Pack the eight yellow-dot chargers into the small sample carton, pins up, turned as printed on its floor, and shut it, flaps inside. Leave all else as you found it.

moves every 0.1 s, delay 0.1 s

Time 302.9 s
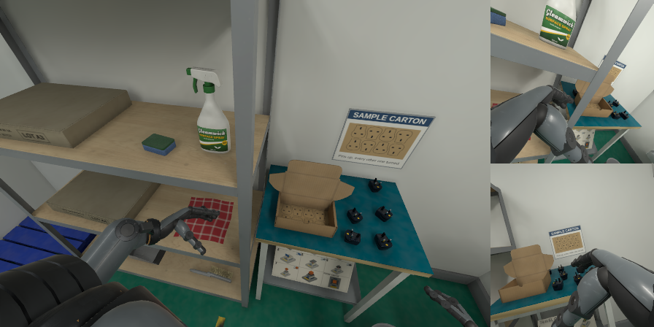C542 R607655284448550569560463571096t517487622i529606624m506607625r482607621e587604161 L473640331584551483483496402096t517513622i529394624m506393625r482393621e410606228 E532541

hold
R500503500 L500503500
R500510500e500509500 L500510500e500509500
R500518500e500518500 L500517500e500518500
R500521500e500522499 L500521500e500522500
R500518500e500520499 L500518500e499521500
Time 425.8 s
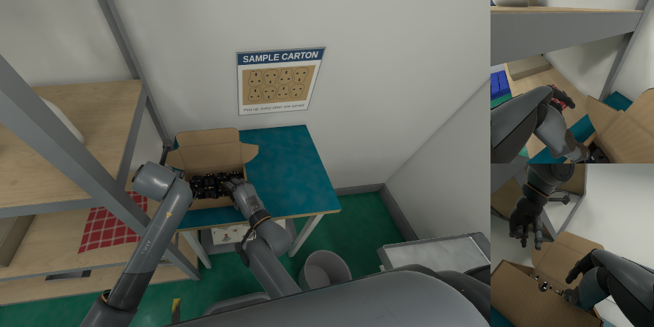C554 R486654335450557565480419555000t517537623i525561625m506544575r487540567e554620217 L438643343528582550596481479050t517499624i528409625m506456575r487460567e429624229 E488553

Rt500492502 L499500500
R499504501t499491502
Rt499489502
Rt499488502
Rt499487502 L499500503
R499506500t499487502 L494499511
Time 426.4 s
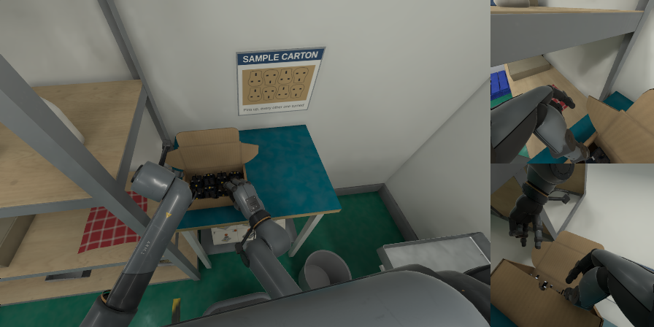C554 R486654335450557565480419555000t518537622i525561625m506544575r487540567e554620217 L438643343528582550596481479050t517499624i528409625m506456575r487460567e429624230 E488553

Rt499486503 L489498521
Rt499485503 L489499526
R499507500t498484503 L493500525
Rt498484503 L501500518
Rt498483502 L508500511501500500500
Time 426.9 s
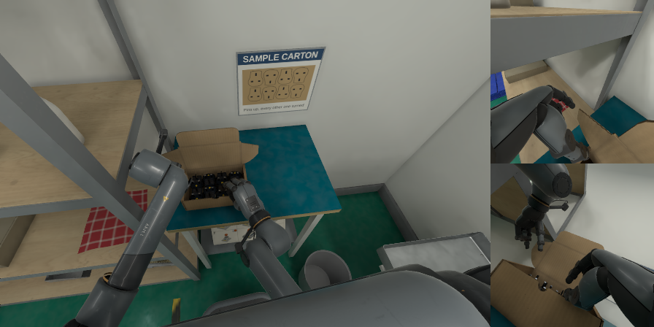C554 R486654335450557565480419555000t517536623i525561625m506544575r487540567e554620217 L434643354528582550596481479050t517499624i528409625m506456575r487460567e429622239 E488553

L514500507e502499507
R499507500t498482502 L515501504e497498506
Rt498481503 L510500502e496498504
R500507500t498481503 L504500501
Rt498481503
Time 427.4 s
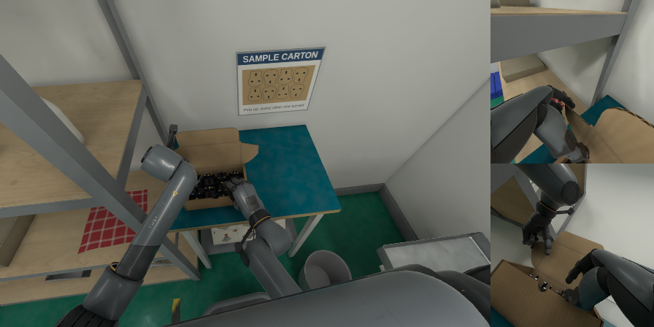C554 R485653336450557565480419555002t517534623i525561625m506544575r487540567e554620217 L440643356527582550596481479050t517499624i528409625m506456575r487460567e429622242 E488553

R500508499t498481502 L500501501
R500508499 Lt500498500i500503500
Rt498481502 L501500500t500493500i499509500
R500507499 L502500499t500489500i499512500
Rt498481502 L502501498t500489500i499512500
Rt498481501 L500501497t500490500i499505500
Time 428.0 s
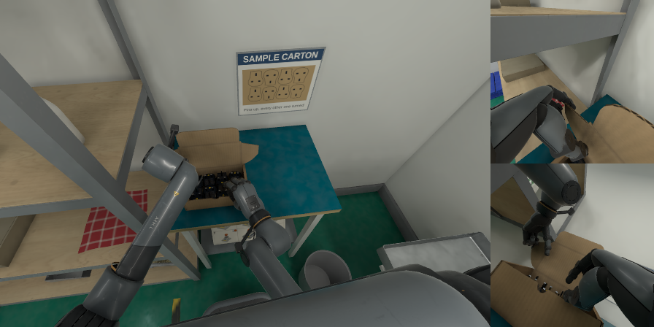C554 R486653335450557565480419555004t517532624i525561625m506544575r487540567e554620217 L441643356528582550596481479037t517491624i527419625m506456575r487460567e429622241 E488553

L500501494501500499500t501500500i500503500
Rt498481501 L500502491503499499500t501489499i499514498m500500498r500500498
L502502488505498500500t502476495i498527493m500500497r500500497
R500507499 L503503486507498500500t502466491i497534488r500500497
L506505484508498500500t499506501i501489502m500500501r500500501
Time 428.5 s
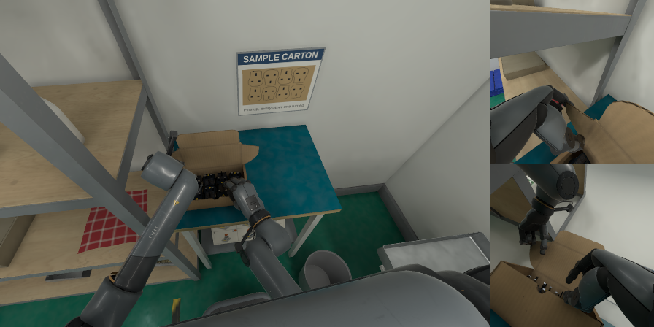C554 R486653335450557565480419555005t517531623i525561625m506544575r487540567e554620217 L441643351527579555596481479007t518471622i525439622m506456573r487460565e430623234 E488553

L509506484509497500500t498519503i502476505
L511506485508498500500t499524504i502472504
Rt498483502 L511505486505499500500t500510501i502483501m500500501r500500501e500500481
R500507500t497484502 L511503488503501501500t500502500i501491500
L513502491501502501500i500498500
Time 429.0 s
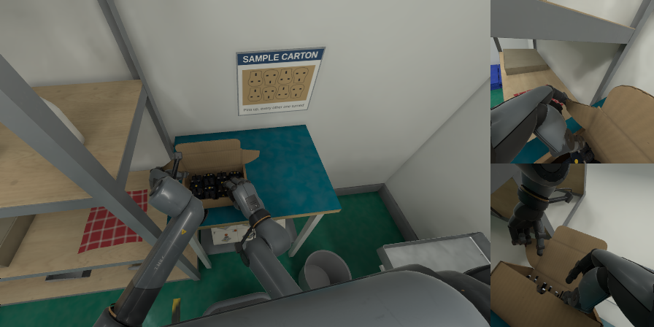C554 R485653335450557565480419555006t517530624i525561625m506544575r487540567e554620217 L446645343525571566597484480034t517485624i527414625m506456575r487460566e430624223 E488553

L514501494500502501500i500503500
Rt498486501 L515499497500502501500i499506500
L516498500501502500500i499509500
L517498502501503500500i499511500
Rt498486502 L516498504502504499500i499511499
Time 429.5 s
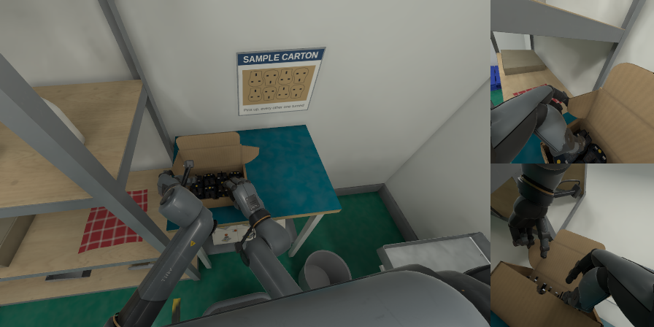C554 R486653336450557565480419555006t517530624i525561625m506544575r487540567e554620217 L453645341527570566596486476032t517484623i527415625m506456575r487460567e433625222 E488553

L516498506504505498500i499511499
L514497508504505498500i499509499e496500504
Rt498487501 L512497510504506498500i499508499
L509499512504505497500
L507499512503505497500
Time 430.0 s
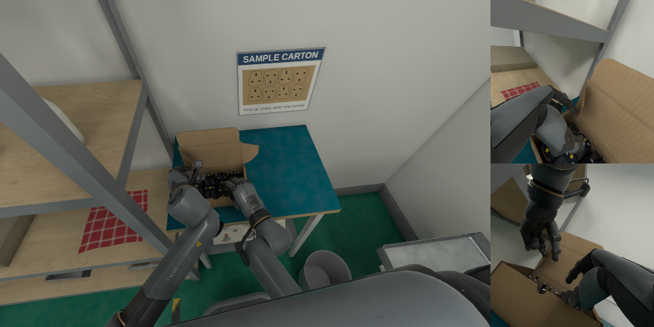C554 R486653336450557565480419555005t517531624i525561625m506544575r487540567e554620217 L461643345535565568593485467026t517484623i526426624m506456575r487460567e432625224 E488553

L505499511502504498500i500502500
Rt498487501 L504500510502502499500i500501501
L502501509i500499501
L501501508
R500507499 L500501506500501500500i500498500
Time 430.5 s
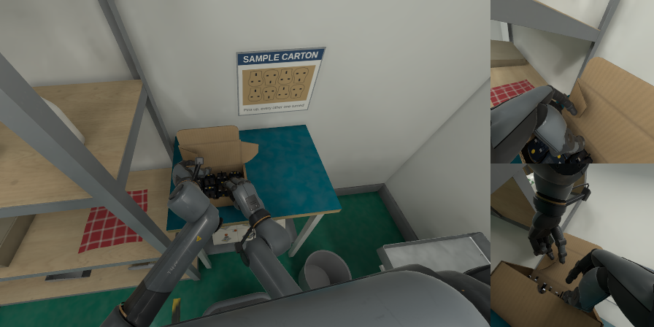C554 R486653336450557565480419555004t517532623i525561625m506544575r487540567e554620217 L463643350539562568591484462025t517484623i526428625m506456575r487460567e432624227 E488553

Li500497500
L500501496500500500500i500496500
L501501488i500496501
L502501478i500496501e496499481
Rt498486502 L504500471e495498475
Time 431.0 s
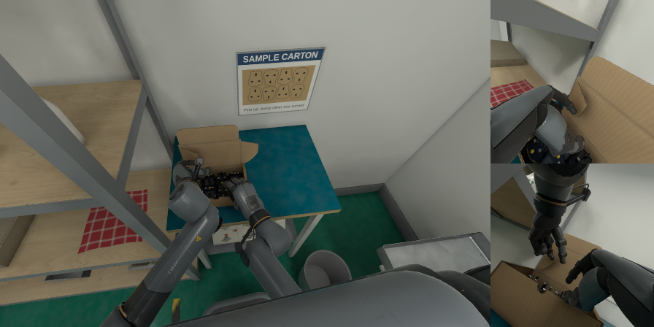C554 R485653335450557565480419555004t517532623i525561625m506544575r487540567e554620217 L463643347540561568591484462027t517484623i526424625m506456575r487460567e431624223 E488553

L505500468i500499500e497498471
L505501469e498497472
L504501481i500501499
L501501494
Li500501500
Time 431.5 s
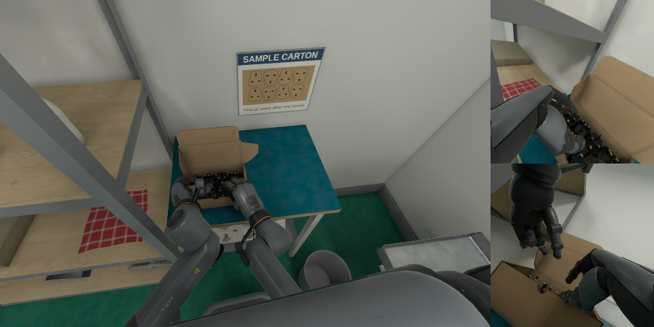C554 R485653336450557565480419555004t516532623i525561625m506544575r487540567e554620217 L465643333539561568591484462028t517484623i526423625m506456575r487460567e430623212 E488553

R500507500
L500500501
hold
hold
L500501502
L501501502
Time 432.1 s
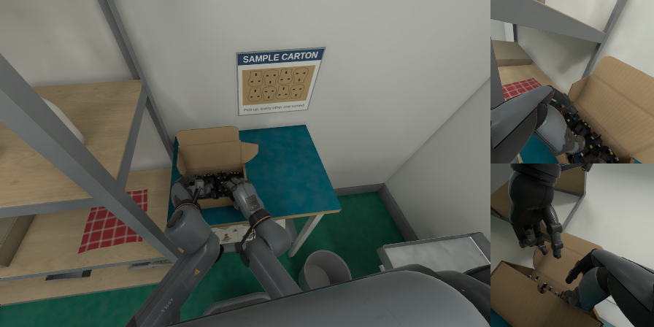C554 R485653335450557565480419555004t517532624i525561625m506544575r487540567e554620217 L465643333540561568591484462028t517484623i526424625m506456575r487460567e430623212 E488553

Rt499486502
L500500501
hold
R500500500t499480501i501505500 L499501501501502505500t500495500i499506500
R500487500t499473500i501510500 L499503500504506515500
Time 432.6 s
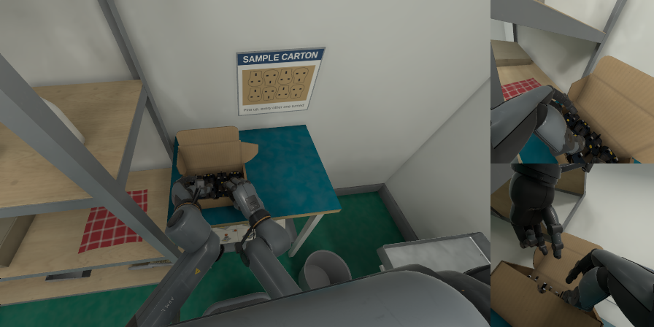C554 R485653335450557565480419556007t517530624i525562625m506544575r487540567e554620217 L465643333539562568591487461026t517483623i526425625m506456575r487460567e430623212 E488553

R505476500498500501500t499467498i502515500 L498504498506510523500i499506500
R515472501494500505500t500468495i502517500 L499503497507511525500t500496500i499506500e477494504
R530477505488500510500t501477495i502518500 L500503497507511525500i499506500
R547487509480501515500t501496500i502515500 L499504498507511525500t500496500i499506500
R554498515474502518500t500508502 L499505499507511525500t500496500i499506500
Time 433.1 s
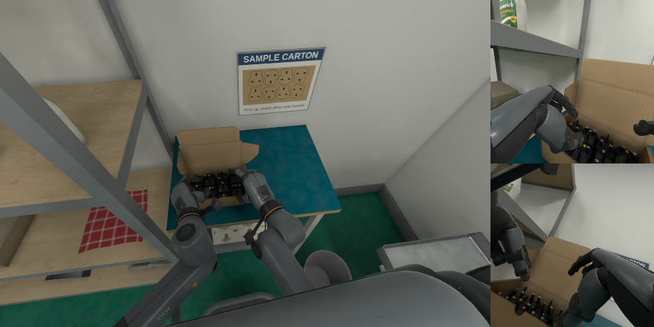C554 R498642337442561554490429570058t517490621i527586626m506544575r487540567e563618215 L464645332522568570578531445015t517477623i525435625m506456575r487460567e419620214 E488553

R549506520473501519500t500511503 L499505498507511524500t500496500i499506500
R538513525473501519500 L498505498507510524500t500496500i499507499e479491508
R528520529473502519500 L498505497506510524500t500496500i499507499e479491510
R518519525480502515500 L497506498506510524500t500496500i499506500
R509510514490501507500 L497510498507511524500t500495500i500504500
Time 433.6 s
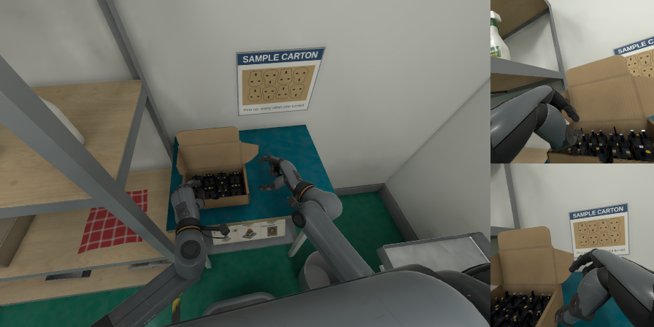C554 R515649349423558527509469595050t517501624i528590625m506544575r487540567e582618230 L462647331505565576544567440005t517471624i524444625m506456575r487460567e409616218 E488553

L499513498506509519500t500495500i499505500
R500499499499500500500 L499518498503505510500t500495500
L500517499t500495500
Lt500495500
R501501501 Lt500496500
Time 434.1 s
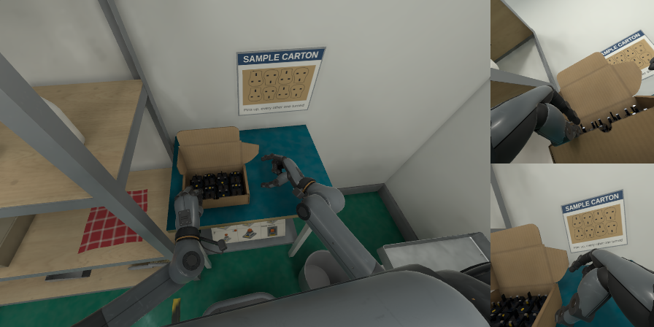C554 R516650350422557525510472596050t517501624i528590625m506544575r487540567e582618231 L462654331501561579526576441000t517463623i524449625m506456575r487460567e406615221 E488553

L500501500t500496500
Lt500495500
L500501499t501492497i499509496m500500499r500500499
L500503500t502480492i498522490m500500497r500500497
L500506500t502486494i499516493
L500507500t501495499i499506498m500500497r500500497
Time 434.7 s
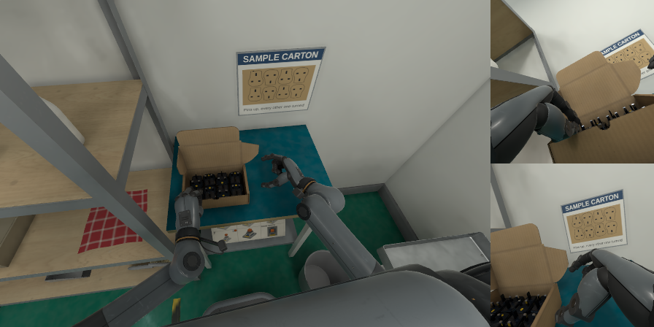C554 R517650350422557525510472596050t517501624i528590625m506544575r487540567e583618231 L462655331501561579526576440000t515458623i524451625m506456573r487460565e407615221 E488553

L499508500t502501500i500501500m500500497r500500497
R499500500 Lm500500497r500500497
L499507500499500501500t502495497i499511495r500499498
Lt503483491i498524487m500500498
Lt505472483i497535477m500500497r500499498
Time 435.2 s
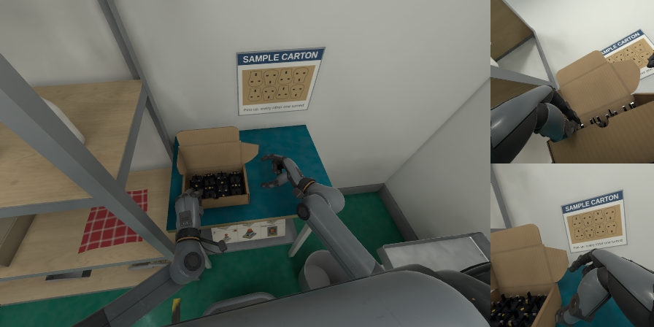C554 R516650350422557525510472595050t517501624i528590625m506544575r487540567e582618231 L462656331500561579526576441000t516455621i524448625m506456569r487459561e407615222 E488553

Lt505474483m500500497r500499498
Lt505482489i498524485m500500497r500499497
R499499506 L499501500t506487493i499515490m500500497
R501499517501501500500 L500503499t507482490i498518486m500500497r500499498
R501499525 L500505499i499519486r500499498
